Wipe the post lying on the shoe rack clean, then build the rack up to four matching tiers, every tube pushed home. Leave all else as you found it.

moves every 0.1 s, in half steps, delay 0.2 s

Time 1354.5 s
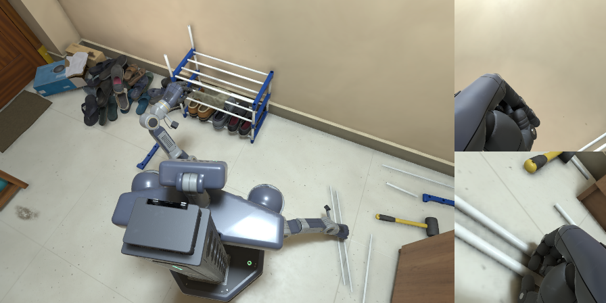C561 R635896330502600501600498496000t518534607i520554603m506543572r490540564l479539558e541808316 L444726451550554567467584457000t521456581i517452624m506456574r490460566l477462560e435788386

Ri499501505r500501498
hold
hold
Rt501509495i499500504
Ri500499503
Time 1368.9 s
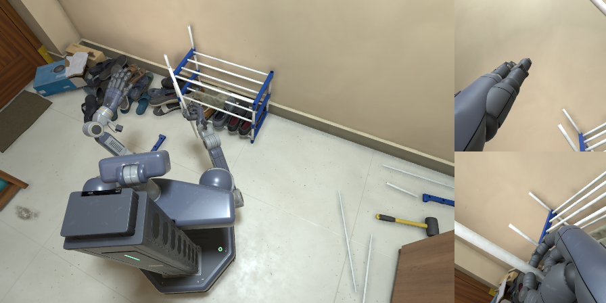C561 R428758451408500540540500592000t518537605i519557607m507545563r490543556l478542551e489809350 L374726450535554576477584451029t556396574i527357596m504347602r482355597l460377585e380788385

Lt499500500 B507519516
Rt503516492i504482486 Lt497499500 B512534528
B515546537
Lt496499500 B516553541
Lt501500500 B516554542
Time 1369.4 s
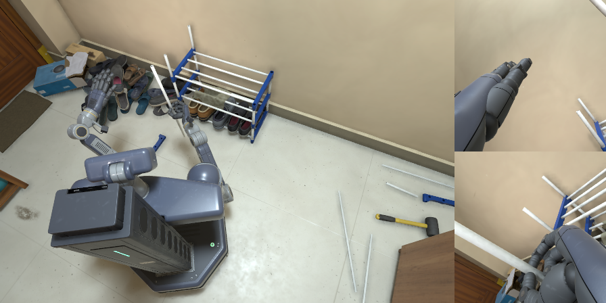C561 R407758454406500534534500594000t518537605i519557607m507545563r490543556l478542551e476809357 L353726449529554579480584449029t555396574i527357596m504347602r482355597l460377585e365788384

B515549540
B513541534
B509530524
B505515512
hold
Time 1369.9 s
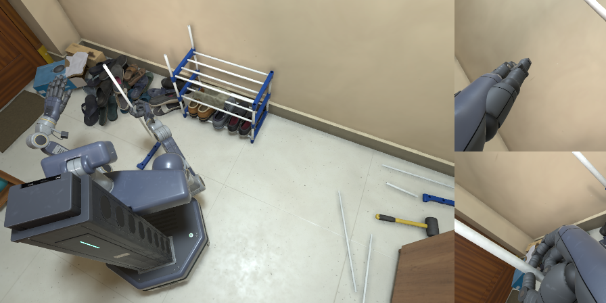C561 R359758455402500520520500598000t518536605i519557607m507545563r490543556l478542551e441809369 L306726443518554582488584447029t556396574i527357596m504347602r482355597l460377585e327788380

hold
hold
hold
hold
hold
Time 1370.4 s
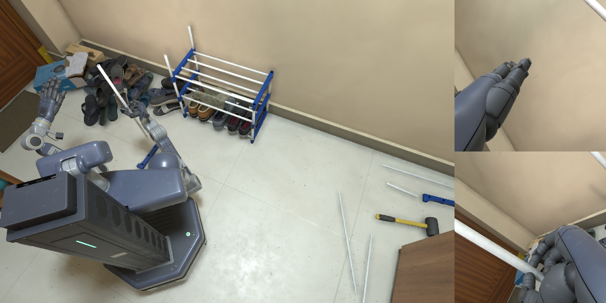C561 R356757455402500519519500598000t518536605i519557607m507545563r490543556l478542551e436809371 L303726442517554582488584447029t556396574i527357596m504347602r482355597l460377585e322788379

R500500500 L502502499
R498514504496498498500 L500514497498502501500
R493530510492494496500 L500532497497504502500
R487554520486488495500 L502558496494506502500
R482574526482484493500 L502580493491506504500
R479586529478482494500 L502592493489508506500
